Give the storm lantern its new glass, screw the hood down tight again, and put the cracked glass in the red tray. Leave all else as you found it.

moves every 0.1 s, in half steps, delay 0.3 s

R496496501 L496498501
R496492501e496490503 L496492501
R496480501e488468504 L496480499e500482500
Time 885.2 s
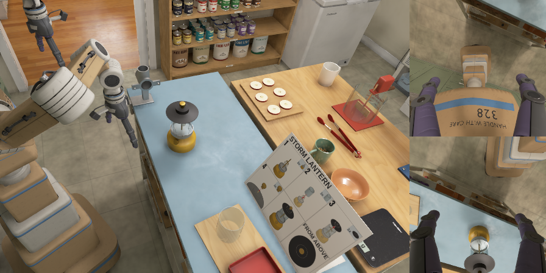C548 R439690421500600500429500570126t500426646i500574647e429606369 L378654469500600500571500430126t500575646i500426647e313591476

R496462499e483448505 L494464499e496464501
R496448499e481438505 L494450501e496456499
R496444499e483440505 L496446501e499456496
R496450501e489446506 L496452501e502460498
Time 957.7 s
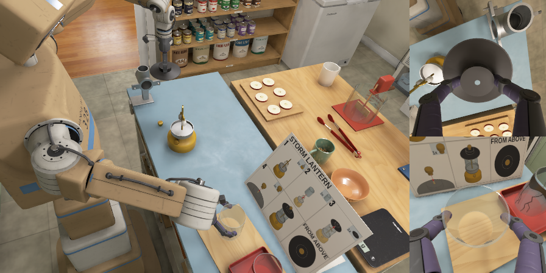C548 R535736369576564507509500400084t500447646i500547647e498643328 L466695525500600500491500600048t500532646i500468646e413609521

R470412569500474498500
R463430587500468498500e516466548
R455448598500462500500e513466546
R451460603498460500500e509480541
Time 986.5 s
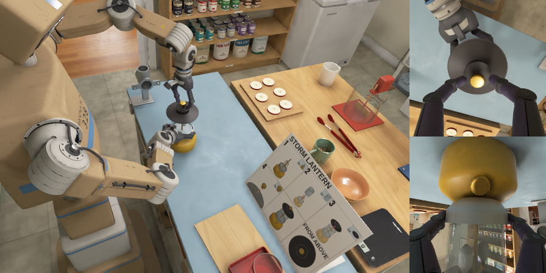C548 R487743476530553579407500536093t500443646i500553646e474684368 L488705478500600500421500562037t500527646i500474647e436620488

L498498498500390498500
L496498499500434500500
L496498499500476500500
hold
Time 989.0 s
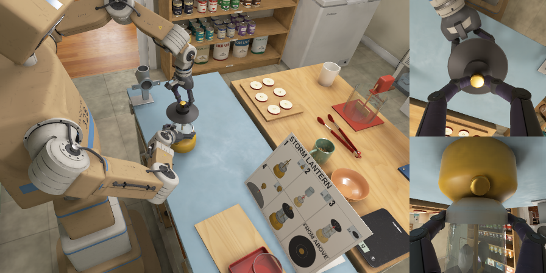C548 R487743476530553579407500536093t500443646i500553646e474684368 L488705478500600500433500575018t500517644i500483645e435614487

L493498497502620500500
L494498499500616500500e503506495
L494498499500620500500e504510497
L494498499500620500500e503508495
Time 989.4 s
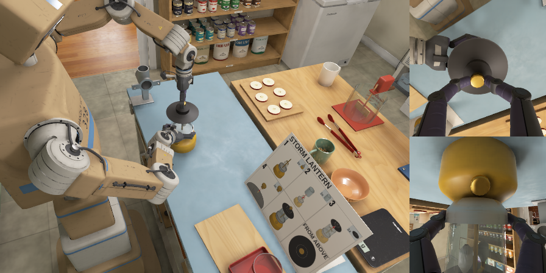C548 R487743476530553579407500536093t500443646i500553646e474684368 L488705478500600500517500599018t500517644i500483645e435615487

L494498499500616500500e503506493
L494498499500618500500e503504493
L494498499502618500500e503504493
L494498499502620500500e503506495
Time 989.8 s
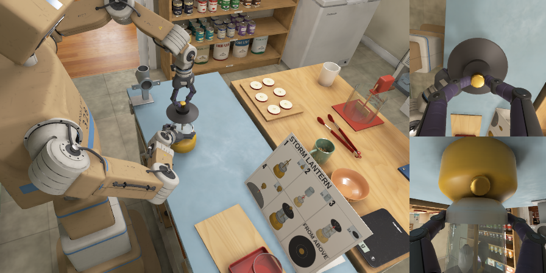C548 R487743476531553579407500536093t500443646i500553646e474684368 L488705477500600500587500549018t500517645i500483645e435615487

L494498499500620500500e503506495
L494498499500620500500e502504498
L494498499500620500500e502506498
L494498499500620500500e503506495
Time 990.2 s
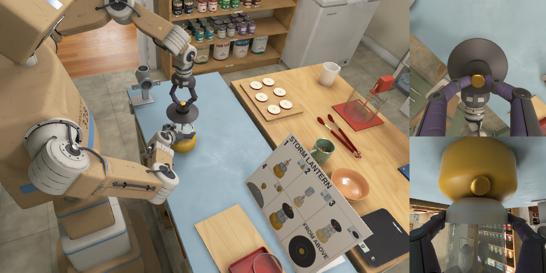C548 R487743476530553579407500536093t500443646i500553647e474684368 L488705477500600500593500463018t500517645i500483645e435615487

L496498499500616500500
L496498499500618500500
L496498499500610500500
L496498499500572500500
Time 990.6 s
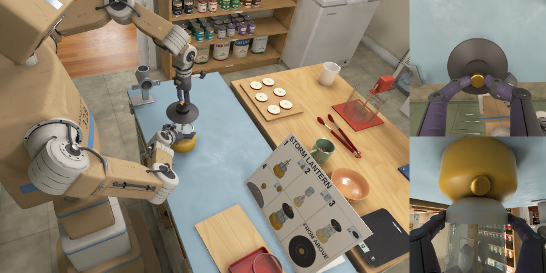C548 R487743476530553579407500536093t500443646i500553646e474684368 L488705477500600500529500404018t500517645i500483645e435615487

hold
hold
hold
Lt500486494i500523490
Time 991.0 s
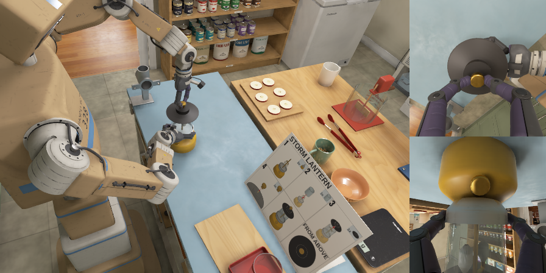C548 R487743476530553579407500536093t500443646i500553646e474684368 L488705477500600500457500410018t500517645i500483645e435611485

L496498499500494500500t500499500i500501500
L496498499500492500500t500502500i500498500
L496498499500490500500t500504500i500496500
L496498499500474500500t500507500i500495500
L498498498500450500500t500507501i500494501
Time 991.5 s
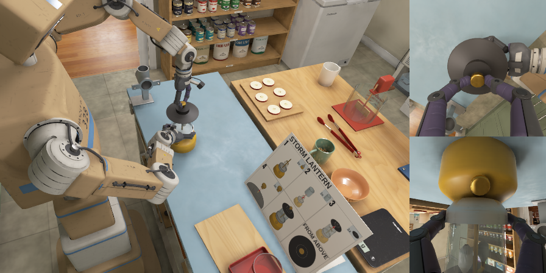C548 R487743476530553579407500536093t500443646i500553646e474684368 L488705477500600500457500410020t500518645i500481646e435611485

L498498498500420500500
L498498498500394500500
L498498498500384500500
L498496498500384500500
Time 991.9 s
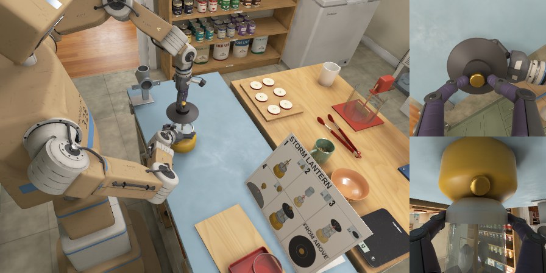C548 R487743476531553579407500536093t500443646i500553647e474683368 L488705477500600500484500401033t500525645i500476646e435612486

L496496499502382500500
L496498499502382500500
L496498499500382500500e504516497
L496498499500384500500e503508493
